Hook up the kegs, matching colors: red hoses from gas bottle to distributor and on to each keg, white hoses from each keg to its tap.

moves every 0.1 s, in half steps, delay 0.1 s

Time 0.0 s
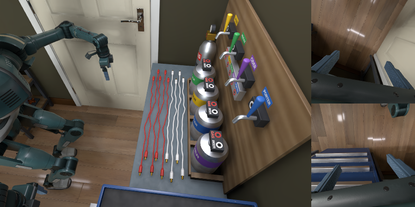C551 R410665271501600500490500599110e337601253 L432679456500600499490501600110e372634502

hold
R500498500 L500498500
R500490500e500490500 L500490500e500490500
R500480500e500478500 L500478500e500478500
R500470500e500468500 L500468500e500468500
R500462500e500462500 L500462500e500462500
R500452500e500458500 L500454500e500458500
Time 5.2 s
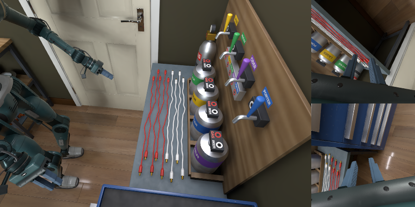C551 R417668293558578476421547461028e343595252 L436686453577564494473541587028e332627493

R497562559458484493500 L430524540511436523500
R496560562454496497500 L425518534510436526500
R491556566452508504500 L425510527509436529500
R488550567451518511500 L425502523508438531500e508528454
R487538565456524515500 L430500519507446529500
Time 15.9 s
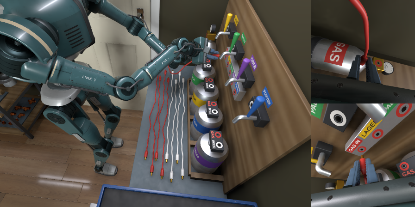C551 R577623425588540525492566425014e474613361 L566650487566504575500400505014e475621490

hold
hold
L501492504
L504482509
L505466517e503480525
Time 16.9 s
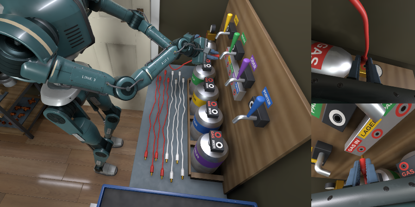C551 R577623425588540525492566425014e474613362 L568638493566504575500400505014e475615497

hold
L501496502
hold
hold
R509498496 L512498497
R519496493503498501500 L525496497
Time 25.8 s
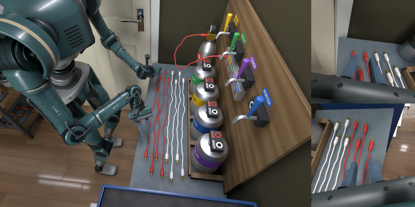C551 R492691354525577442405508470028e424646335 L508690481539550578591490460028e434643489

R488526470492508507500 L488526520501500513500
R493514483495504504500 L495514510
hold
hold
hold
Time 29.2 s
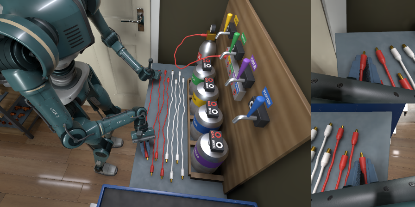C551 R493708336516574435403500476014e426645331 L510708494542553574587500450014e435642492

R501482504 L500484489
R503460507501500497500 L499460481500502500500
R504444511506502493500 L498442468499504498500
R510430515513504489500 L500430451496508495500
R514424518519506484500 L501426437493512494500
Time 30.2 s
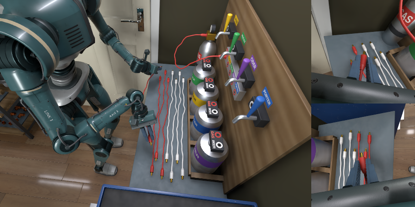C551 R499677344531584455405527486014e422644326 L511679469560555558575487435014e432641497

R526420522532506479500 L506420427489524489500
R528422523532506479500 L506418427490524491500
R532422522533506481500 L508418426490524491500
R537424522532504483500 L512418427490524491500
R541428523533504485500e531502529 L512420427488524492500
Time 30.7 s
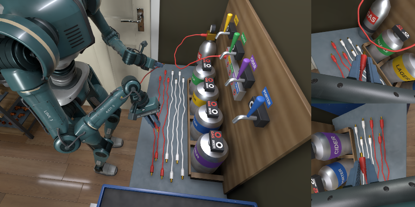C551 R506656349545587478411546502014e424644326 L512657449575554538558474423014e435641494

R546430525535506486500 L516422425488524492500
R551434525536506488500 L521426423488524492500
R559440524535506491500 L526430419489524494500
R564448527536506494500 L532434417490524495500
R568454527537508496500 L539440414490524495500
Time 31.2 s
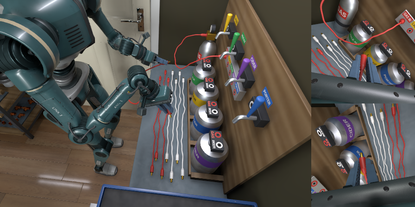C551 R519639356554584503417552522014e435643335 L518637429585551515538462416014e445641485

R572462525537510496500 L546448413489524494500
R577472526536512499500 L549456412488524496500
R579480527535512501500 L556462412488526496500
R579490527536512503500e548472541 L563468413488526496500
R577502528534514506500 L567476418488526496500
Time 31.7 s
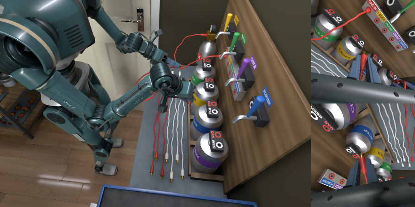C551 R539631363555579526421540546014e450637344 L531624405587548491517452414014e459638472

R577512528534516506500 L573482422489526498500
R577520528533518507500 L579486428489524498500
R575528527531518507500 L586492439487522499500
R571532528531518509500 L588496451487522499500
R565532524529520508500 L583498465491518499500
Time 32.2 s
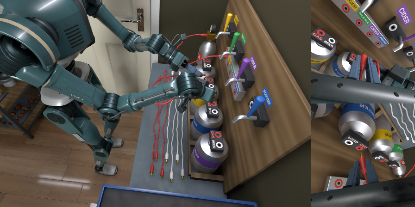C551 R560636371555572542427517566014e461629353 L552620386583544467498443418014e471630464

R555528519524520508500 L574500480496510500500
R540522514520516507500 L554502490497504499500
R524516508512510504500 L533502496
R512508504505506502500
L504502500
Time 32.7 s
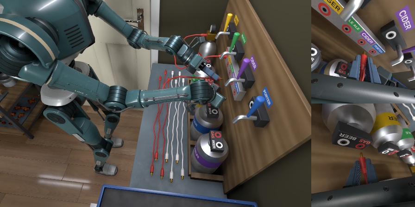C551 R571641375557567548436500577014e467623356 L566620382581542460492440420014e479623461

L501502502
hold
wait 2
R499500498
L498502501
R499500498
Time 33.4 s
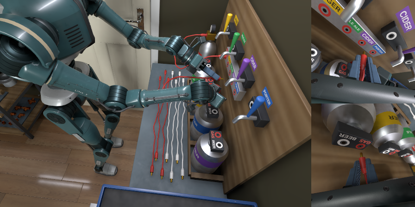C551 R571642375557567547437500577014e467622356 L566620382581542460492440420014e479623461

hold
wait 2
R498510501
R496518500
R496520500501500497500
R498516501
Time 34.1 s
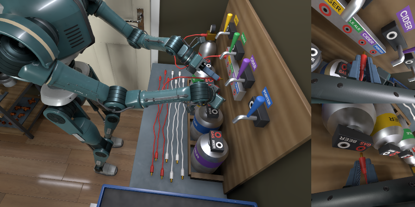C551 R571644375557567547436500577014e466623356 L566620382581542460492440420014e479623461

R500516500500500500500
R500518500
R500512500
hold
L502502499
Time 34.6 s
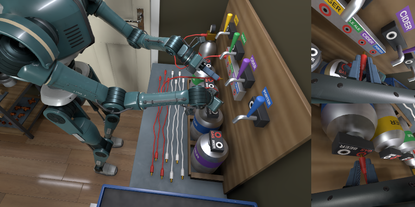C551 R570647375558566548436500577014e465624356 L566620382581542460492440420014e479623461

hold
R500510500
R498520501499500503500
R498532501498500505500
R496542501497498508500
R494550500495498510500
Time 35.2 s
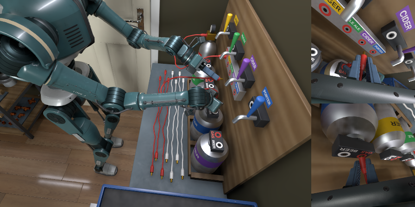C551 R570648375558566547436500577014e465625356 L566620382581542460492440420014e479623461

R492560501494498513500
R490562502495500515500
R490564502
R490562502
R492544501496498512500
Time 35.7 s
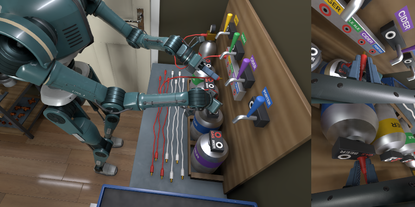C551 R570649375558566548436500577014e466624355 L565620382581542460492440420014e479623461

R496526501497500508500
R498514501498500505500
R500504500498500501500
R500502500e501498508
hold
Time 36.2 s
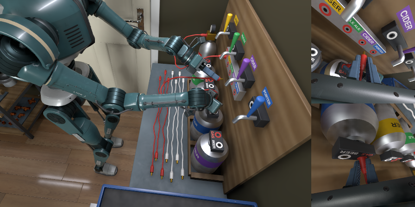C551 R570649375558566548436500577014e465625356 L566620382581542460492440420014e479623461

hold
hold
hold
R500502500500500500514
hold
hold
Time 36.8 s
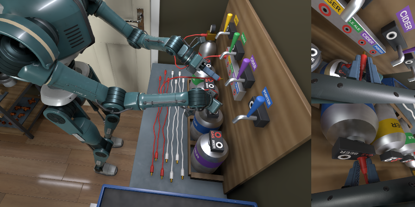C551 R570650375558566548436500577022e465625357 L566620382581542460492440420014e479623461

hold
R499496496 L498502494
R493492492 L493504483
R481482484 L494506468
R468472474 L498510451
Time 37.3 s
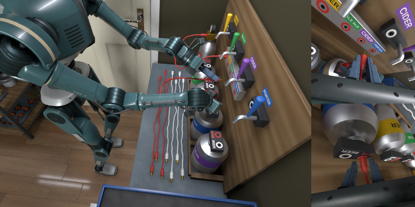C551 R569648374557567548436500577028e465625356 L565621380581542460492440420014e479623460

R461464461 L509512447500502500500
R456466453 L522512453
R459472456 L529510465
R468482467 L526508479
R481492479 L518504491
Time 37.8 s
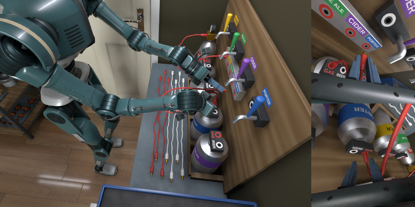C551 R559640363558566547437500577028e459630353 L570624368581543459491440420014e480619449

hold
hold
hold
hold
hold
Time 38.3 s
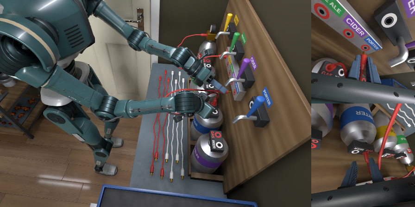C551 R557640361558567547436500577028e458631352 L571624367581543459491440420014e481617448

hold
R501498502
hold
hold
hold
L506498498
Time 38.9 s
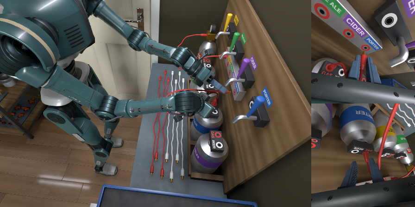C551 R557639362558567547436500577028e458631352 L571624367581543459491440420014e481617448

L509498496
L513498495
L514500497
L518500497500498500500
L519498499
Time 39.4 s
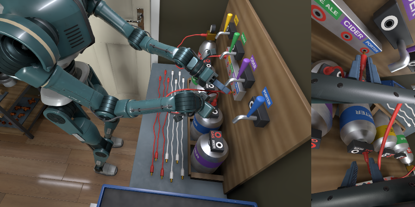C551 R557639362558567547436500577028e458631352 L574624367581543459491440420014e482615446

L513500499
R500502500
hold
hold
hold
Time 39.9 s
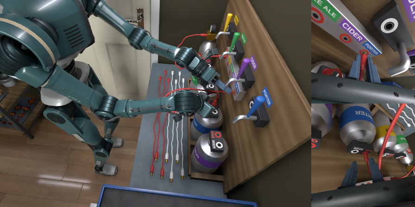C551 R557639362558567547436500577028e458631352 L575624367581543460492440420014e483614445

L516502502
L525502503499498498500
L534502504
L536504505500496496500
L543504507
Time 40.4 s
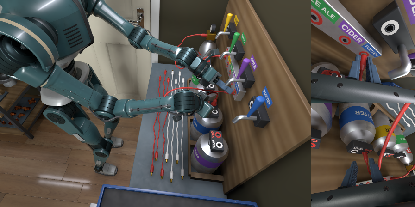C551 R557639362558566547436501577028e458631352 L577624366580543459492440421014e484613444

L547504510502494493500
L545504510
L538504509500494496500
L526504507501496497500
L515502505499498498500
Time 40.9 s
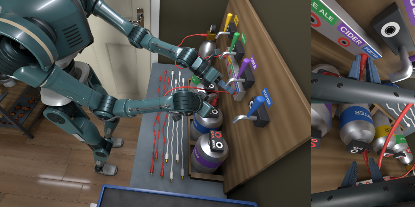C551 R556639362558566547436501577028e458631352 L578624366581543460492440420014e484611444

L507502502
L504502500500498500500
L503500501e495504493
hold
hold
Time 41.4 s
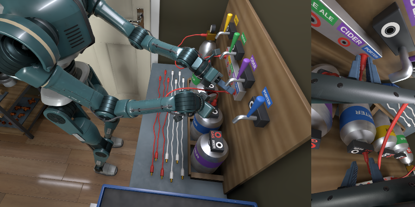C551 R557639362558567547436500577028e458631352 L578624366581543459492440420014e484613444

hold
hold
L503502501500500500514
hold
hold
L499500498
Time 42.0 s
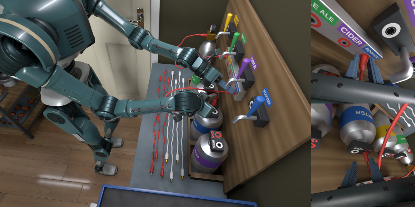C551 R557639362558567547436500577028e458631352 L578624367581543459492440420027e484613444

L497498499
R494494496 L491496504
R487486490 L480492510
R478476483496498500500 L463486516
R469468476493496498500 L447478523
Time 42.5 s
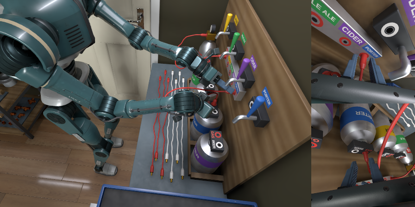C551 R556638361558567547436500577028e458632351 L576623367581543459492440420028e483614445

R461462470484492498500 L433478531
R455460468477490496500 L424478536499498498500
R451462468470488495500e491506476 L419484540499494498500
R449466468467486493500 L419492545499490496500
R445474470465486492500 L422498548496482495500
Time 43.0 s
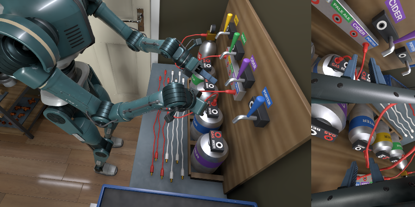C551 R546628353557572540431515571028e456633346 L559618376582542461493440421028e477624456

R442482473464488495500 L423504551493476494500e441550514
R439492476463490497500 L424510553492472497500
R436504480463490497500 L426518557492470497500
R438520484463492499500 L429524560493470498500
R441532487464494501500 L432530561494470502500
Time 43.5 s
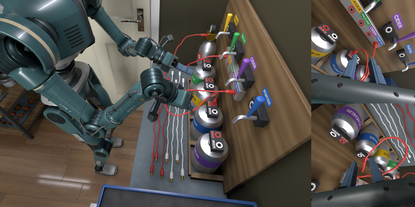C551 R530624346557580520426540554028e448637337 L538619389590537477507436424028e462637462

R447542486463494504500 L436536562497470508500
R452550487462494506500e447516475 L439544563498470511500
R456556487462496506500e449514479 L444552565499472513500
R461560487462496508500 L449558567500472515500
R464562484463496510500 L457564566503474518500
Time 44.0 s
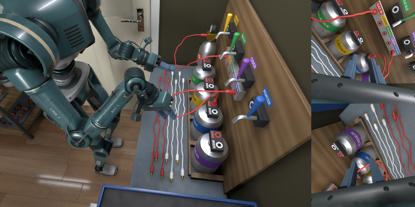C551 R516636343554584494422553534028e435641329 L522629406590543499530435430028e446644466

R466562483464496512500 L465568563506476521500
R468564485465496514500 L469572564506478521500
R471562486465496516500 L473574564506480521500
R473562485466496518500 L480576564509482522500
R475564484466496518500 L484578564511482523500
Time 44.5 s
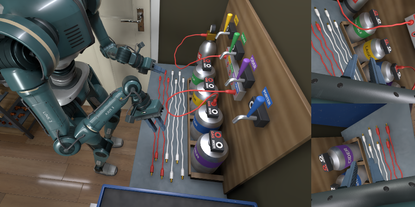C551 R507652339545583468415551513028e425642323 L512647423580558519555445437028e435647473

R476566483466496518500 L488578563511482523500
R477564485467496519500 L490576562511482523500
R481564484467494519500 L492574561511484523500
R483564485468494521500 L494574562513484523500
R485564484469494521500 L497574563513484523500
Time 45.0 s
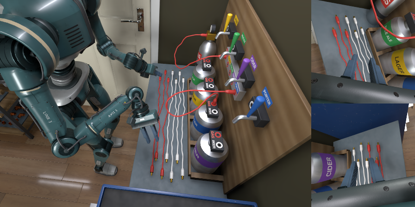C551 R501669335533576444407537495028e424642321 L509668440561570537574465443028e430647477

R488562485469494521500 L497572563513484523500
R490564485469492521500 L498572565513486523500
R493564488470492522500 L499570565514486520500
R496560489472492522500 L500562560514486518500
R497554488475492518500 L501554553511488517500
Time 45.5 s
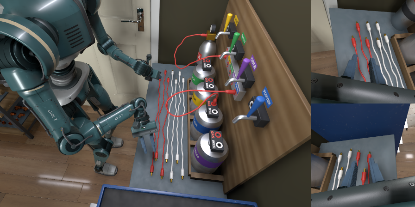C551 R498686331524563426403515482028e427642325 L508687457540575553586488451028e431646480

R499542492482494514500 L503540540507492512500
R498530494487496511500 L502528527505496507500
R499514498 L501514513
hold
hold
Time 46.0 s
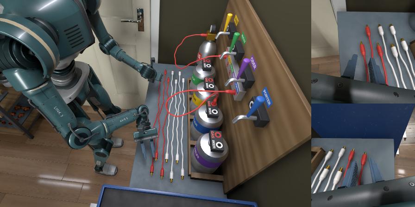C551 R498696329520553418403500476028e431643330 L508697466529574560590500456028e433646480

hold
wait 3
L500498500
hold
hold
hold
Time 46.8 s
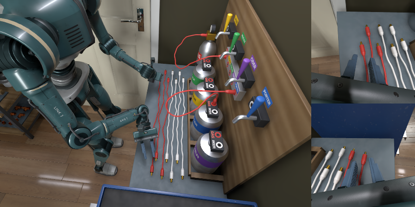C551 R498696329520553418403500476028e431643330 L508697466530574560590500456028e433646480

R505506490 L506506509
R506512478 L509514518
R511520461 L519524531
R512528453 L522532539
R511532457 L520536535
R507532469500498500500 L512536525
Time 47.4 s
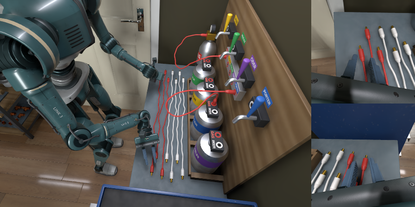C551 R500700322520553418403500476028e431642328 L511701472530574560590500456028e435645482

R505530485 L508530514
R500526496 L502524506
R501518502500500500500 L501516497500500500500
R500510500 L499510498
R500506500
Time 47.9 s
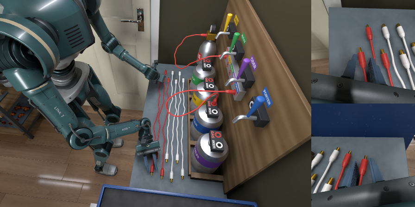C551 R501707318521553418403500476028e433642329 L513709476529574560590500456028e437645481

hold
hold
R500506500501500502472
L500506500
hold
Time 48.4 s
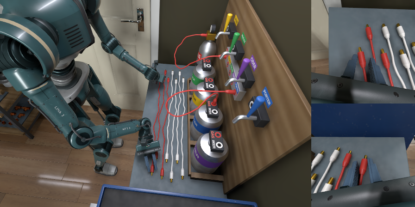C551 R501707318521552417403500475018e433642330 L513709476529574561590500456028e437645481

hold
hold
hold
L500506500498500501471
hold
hold
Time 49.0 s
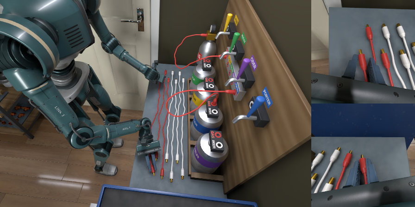C551 R501707318521552417403500475014e433642330 L513709475529574560590500456022e437645481

hold
hold
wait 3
R496496500 L500498496
R497484503 L499486492
R499460509501498497500 L498462484497500497500
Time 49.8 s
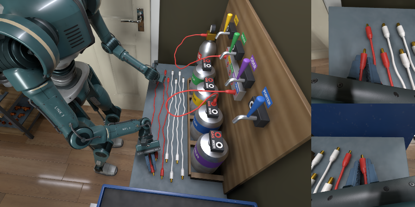C551 R501707318521553418403499475014e433642329 L513708475529575560590500456014e437645481

R501438514504496494500 L498444477493498494500
R501422519507492491500 L497434465486496491500
R504416522508488486500 L496430457480494486500
R506412528509484484500 L498430451474494482500
R508408531510480481500 L501428448469494480500
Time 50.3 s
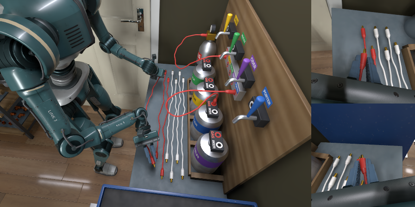C551 R502688323531555422405509469014e428641321 L512692466534579552591487460014e433645482

R511410534510480481500 L503430447467494481500e478506487
R514412535510480481500 L505428447467494481500
R515412539510480481500 L508428450467496481500
R517412543510478481500 L511424451465496482500
R518414547510478481500 L512424454464496484500
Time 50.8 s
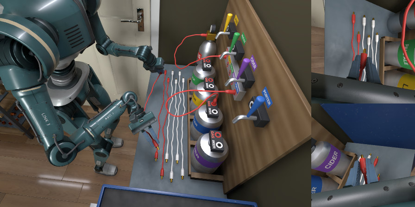C551 R505664332554555436416528453014e425637312 L514673453547584529588460472014e429647479

R522414550508476482500 L516424453463498487500
R522416551508476482500 L521424455463498489500
R526420554509476484500 L524424458463498489500
R528422560508476486500 L530426456462498491500
R529426564508474486500 L535428456461496494500e541496450
